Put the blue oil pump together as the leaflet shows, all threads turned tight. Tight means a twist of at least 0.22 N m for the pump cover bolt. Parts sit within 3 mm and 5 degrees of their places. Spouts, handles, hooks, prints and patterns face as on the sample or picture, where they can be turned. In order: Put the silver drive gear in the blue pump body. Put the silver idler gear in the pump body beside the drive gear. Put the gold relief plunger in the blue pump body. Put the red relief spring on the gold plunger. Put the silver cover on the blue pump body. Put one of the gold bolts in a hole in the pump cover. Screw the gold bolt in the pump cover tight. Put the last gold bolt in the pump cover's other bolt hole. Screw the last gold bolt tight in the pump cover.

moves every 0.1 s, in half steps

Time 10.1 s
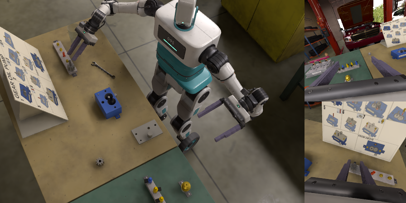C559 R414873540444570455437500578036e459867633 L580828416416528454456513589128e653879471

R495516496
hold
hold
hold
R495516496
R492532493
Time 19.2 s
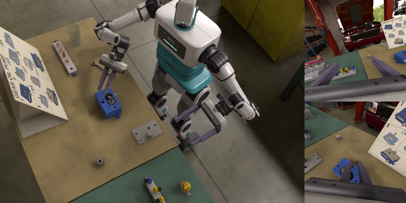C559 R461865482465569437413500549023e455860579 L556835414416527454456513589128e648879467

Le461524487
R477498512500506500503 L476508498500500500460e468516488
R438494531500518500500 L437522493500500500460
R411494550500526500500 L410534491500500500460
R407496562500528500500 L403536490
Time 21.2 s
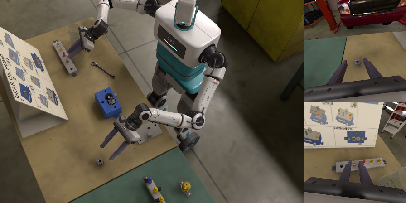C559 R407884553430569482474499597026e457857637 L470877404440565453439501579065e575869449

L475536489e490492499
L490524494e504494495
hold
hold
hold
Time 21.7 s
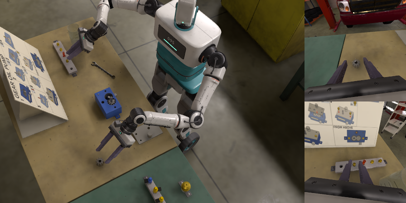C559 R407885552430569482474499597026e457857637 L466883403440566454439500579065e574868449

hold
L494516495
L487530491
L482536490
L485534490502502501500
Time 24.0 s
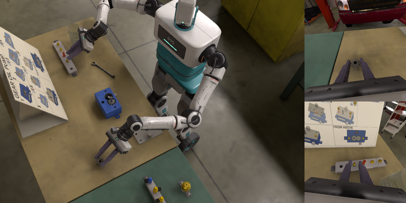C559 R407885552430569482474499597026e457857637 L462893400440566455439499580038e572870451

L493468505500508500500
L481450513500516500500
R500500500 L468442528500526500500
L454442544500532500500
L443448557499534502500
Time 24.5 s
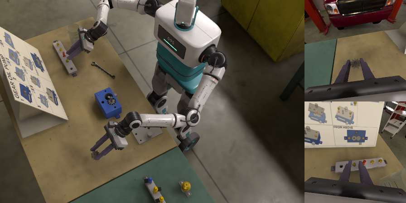C559 R407885552430569482474499597026e457857637 L457882405434566465453500588038e568862450

L440456567499534502500
L440464575500534500500
L446468580500536500500
L452474586500536500500
L463478592502534501500
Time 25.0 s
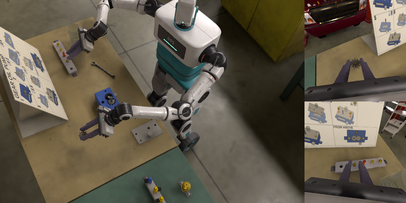C559 R407885552430569482474499597026e457857637 L440870427425566491488500599038e557854454

L474482597502534501500
L489486599500536500500e484508515
L500490601500536500500e491512511
L514494600502536501500e502518504
L528496596502536501500
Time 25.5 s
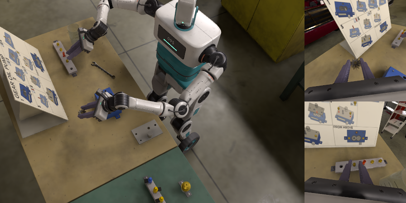C559 R407885552430569482474499597026e457857637 L438867452426565514518500598038e555856457

L542500592500536500500
L552502587501536498500
L560504584501536498500
L566508576500536500500
L570512566501534498500
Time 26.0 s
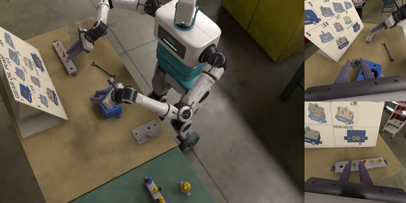C559 R407885552430569482474499597026e457857637 L453868479436565540553500585038e561864455

L569514557501530498500e525532498
L557518541501520498500
L542524525501510498500
L522526511
L506526502
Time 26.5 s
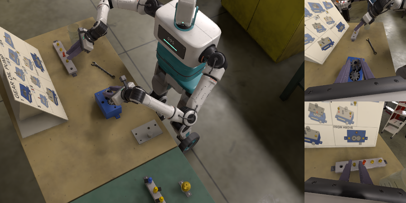C559 R407885552430569482474499597026e457857637 L467873489443565550566500575038e567871454

L500516500
hold
hold
hold
L498504499500502500500
L498508499
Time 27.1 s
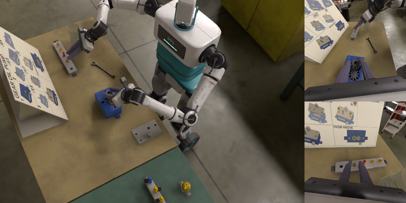C559 R407885552430569482474499597026e457857637 L467876489444565551566499575038e568872455

L498508499
L501508498
L501510498
L500510500
L500508500
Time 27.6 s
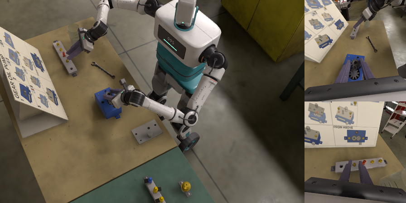C559 R407885552430569482474499597026e457857637 L467878488444565551567499575038e569873455

L500508500
L500510500
L500510500
L500510500
L500508500
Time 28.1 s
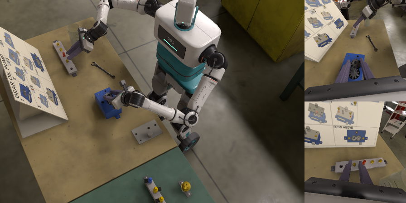C559 R407885552430569482474499597026e457857637 L467881488444565551567499575038e569875455

L500504500
hold
hold
L500504500498500499512
hold
hold
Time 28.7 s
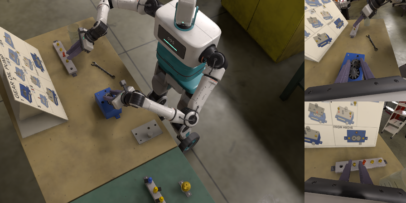C559 R407885552430569482474499597026e457857637 L467881488444566550567500575039e570875455

hold
hold
hold
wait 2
L498488499
L498470499
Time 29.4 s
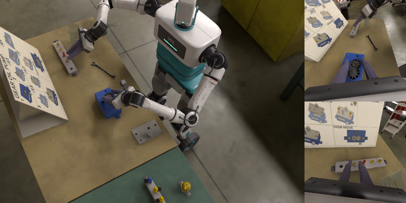C559 R407885552430569482474499597026e457857637 L467881489444566550567500575050e569874455

L500448497500498500500
L505438491500494500500
L516440472500490500500
L532448448498486499500
L545462430498482499500e535486475
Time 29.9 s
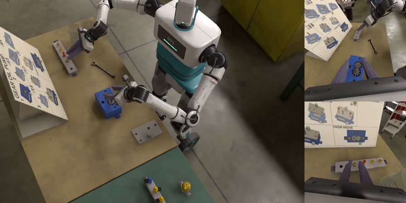C559 R407885552430569482474499597026e457857637 L470865482441566546561500579050e570867451

L551478420500482497500e547496477
L553490414500482497500
L555496415498482499500
L555498415498482499500
L556496414498482496500
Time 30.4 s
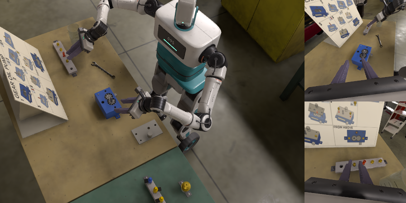C559 R407885552430569482474499597026e457857637 L485862458434567534546500589050e585866444

L556496414498480496500
L555494415500480497500e548494491
L555492415500482497500
L555490412500482497500
L556488414498482499500
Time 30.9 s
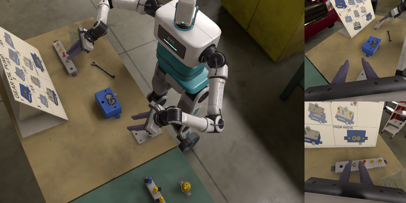C559 R407885552430569482474499597026e457857637 L500860434431569521529499596050e599862441

L553486417497482497500
L548488426498482496500
L541488435500486497500
L529490454498492499500
L519492472
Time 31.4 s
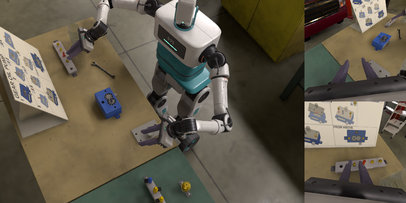C559 R407885552430569482474499597026e457857637 L512856415430571511516500599050e606857439

L509496487
L501500496500500500500
L500500500
hold
R500502500
R494512498
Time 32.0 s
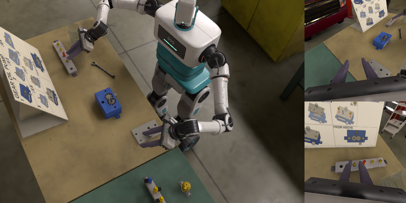C559 R407885552430569482474499597026e457857637 L513856413430571511516500599050e607857439

R488524495498500499500
R487528494
R488526495
R490522496
R494518498
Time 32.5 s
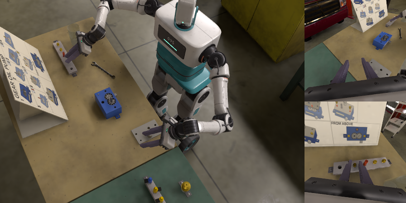C559 R403892551430569482474500597026e458859637 L513856413430571511515500599050e607857439

R497510497
hold
hold
R500498500500500500473
hold
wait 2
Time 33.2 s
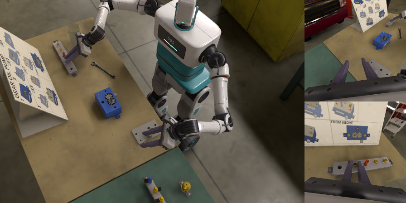C559 R403893551430569482474500597012e458859637 L513856413430571511515500599050e607857439

hold
hold
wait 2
R500488500
R501474498
R508462491500492500500
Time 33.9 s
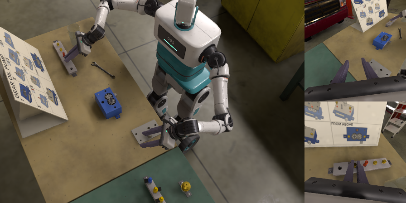C559 R403890551430569482474500597011e457859637 L513856413430571511516500599050e607857439

R518454476500484500500
R535450454500476500500
R552454431500470500500
R561462420500468500500
R566468414500466500500
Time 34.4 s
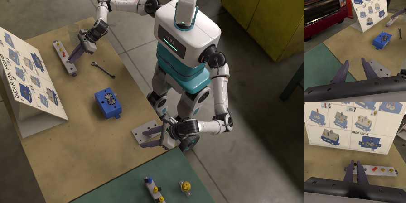C559 R414878536437569466453500588011e454858629 L513856413430571511515500599050e607857439

R569476411500466500500e483500446
R570480413498466499500e487502441
R570482413498466499500e491508440
R570486413498466499500
R572488411500466500500
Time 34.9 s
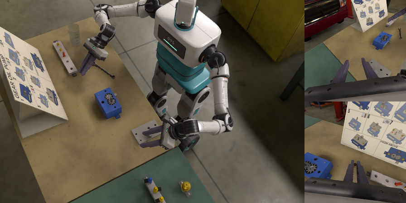C559 R433872512451570448427500568011e451860612 L513856413430571511515500599050e607857439

R572490411500466500500
R572494411500466500500
R572496414497466500500
R572500417497466500500
R568506421498468499500
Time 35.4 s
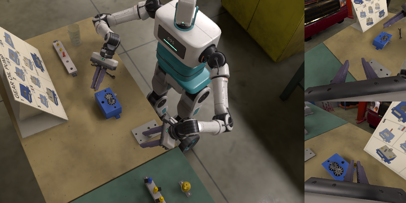C559 R452871487470569434409500541011e451861593 L513856413430571511515500599050e607857439

R553514435500478500500
R536520455500488500500
R518526479
R504528495
R500518500
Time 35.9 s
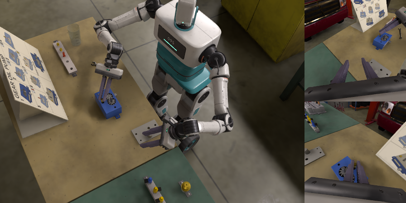C559 R461876476478570432405500531011e454863586 L513856413430571511515500599050e607857439

R500506500500498500500
hold
hold
hold
R500502503
R500506506
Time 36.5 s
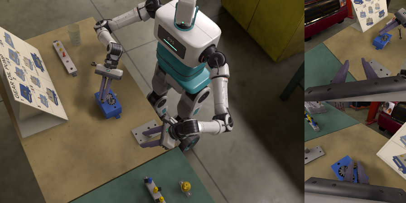C559 R461877476479570431405500530011e454864587 L513856413430571511515500599050e607857439

R500510503
R500510500
R500510500
R500510500
R500510500
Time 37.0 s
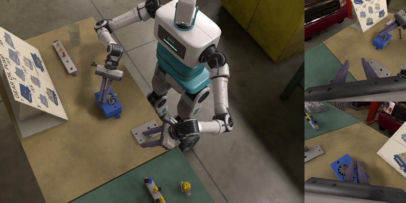C559 R461880477479570431405500530011e454865588 L513856413430571511516500599050e607857439

R500508500
hold
hold
hold
R500500500499500502510
R500500500499500502509
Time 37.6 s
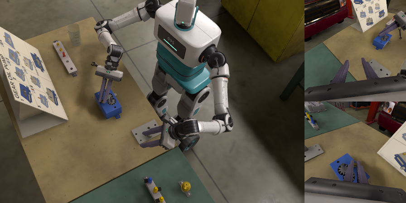C559 R461881477478569431405500530011e454866588 L513856413430571511516500599050e607857439

hold
hold
hold
hold
hold
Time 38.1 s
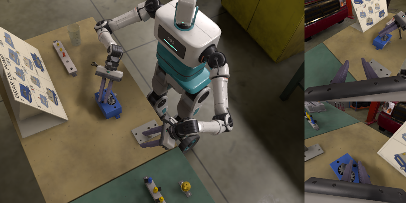C559 R461881477478569431405500530020e454866588 L513856413430571511515500599050e607857439

hold
R500484500
R499464502500502500500
R497444503500508500500
R492434506500514500500
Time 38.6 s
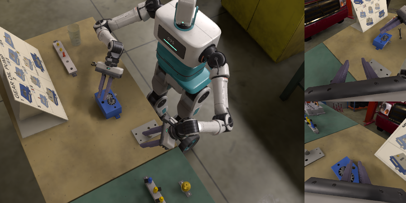C559 R460872477475569432406500534020e453862586 L513856413430571511515500599050e607857439

R473428519501524498500
R454426535501534498507
R443436551500536500500
R434452562500538500500
R429468570500538500500e483464535
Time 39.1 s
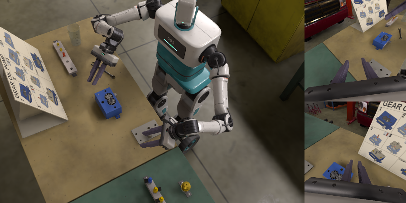C559 R446855490456569443422500562027e451852584 L513856413430571511516500599050e607857439

R429478576500536500500e481460550
R432488581500536500500e482456561
R434498583500538500500e487464558
R437506585500538500500e492470559
R438510587503536500500e494476559
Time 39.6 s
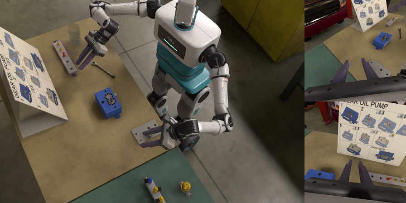C559 R430854511440569460445501584027e447842601 L513856413430571511516500599050e607857439

R441516589503536500500e497478561
R445522588500538500500e500488558
R450528589500538500500
R453532589501536498500
R455538588501536498500e507498551
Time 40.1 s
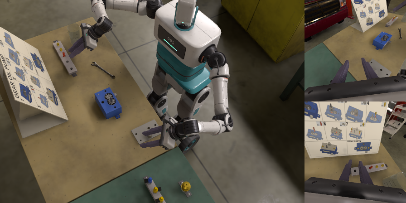C559 R415860536430570483477500597027e447840616 L513856413430571511516500599050e607857439

R457542587500538500500e508494549
R459546584500538500500
R463554579501536498500
R466560563503528500500
R472560545502518501500
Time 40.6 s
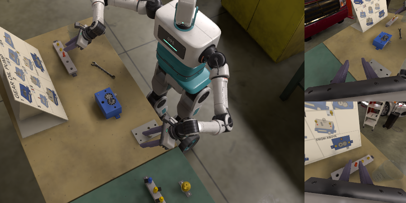C559 R404876559429570509512500599027e450842627 L513856413430571511516500599050e607857439

R480548523500510500500
R485532508
R493516499
R498506499
hold
hold
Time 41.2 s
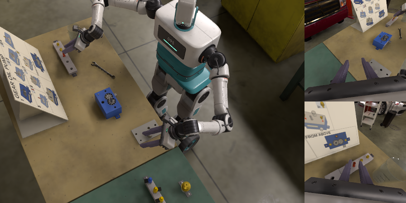C559 R401882561429570511515500599027e451845629 L513856413430571511516500599050e607857439

R493514499
R486528498
R484532500499498502500
R487530500
R490524502
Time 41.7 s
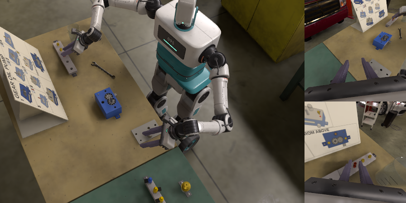C559 R398888561429570510514500599027e452847630 L513856413430571511516500599050e607857439

R493518502
R494510500
hold
hold
R501500498500500500473
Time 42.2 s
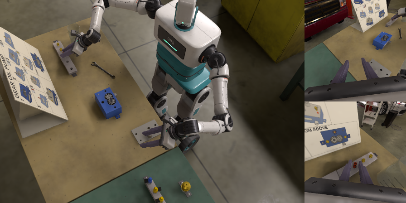C559 R397891561429569510514501599027e452848630 L513856413430571511515500599050e607857439

hold
hold
hold
hold
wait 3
R500488500
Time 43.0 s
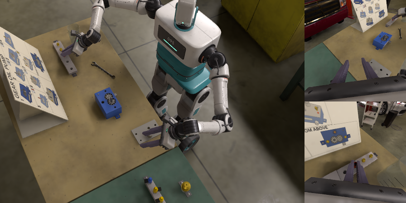C559 R397891561429569510514501599010e452848630 L513856413430571511516500599050e607857439

R500474500500498500500
R504458495500492500500
R509448487500482500500
R519436469500474500500
R533428449500468500500e497474497
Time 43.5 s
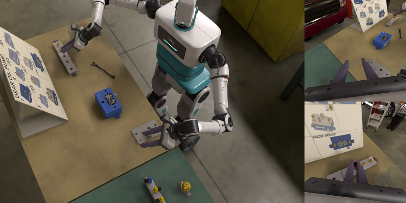C559 R399879558428569500501501600010e452844632 L513856413430571511516500599050e607857439

R546434434500464500500e493474486 Le496502502
R554444425500464500500
R558454421500464500500
R561460418500462500500
R565468416500462500500
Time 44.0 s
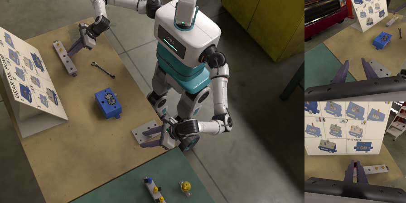C559 R412865539431569479470500596010e449839624 L513856413430571511515500599050e606857439

R566472414500462500500
R566478414500464500500
R567482413498464499500e492490454
R567484413498462499500
R569488414500462500500
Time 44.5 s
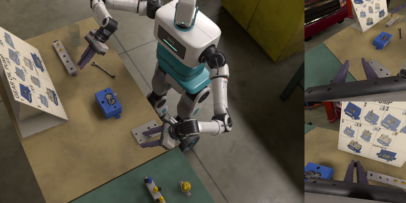C559 R430858515443570456439500579010e447837610 L513856413430571511515500599050e606858439

R570494413500462500500
R570500413498462499500
R570508415498464499500
R569516417499464502500
R565532422499462502500
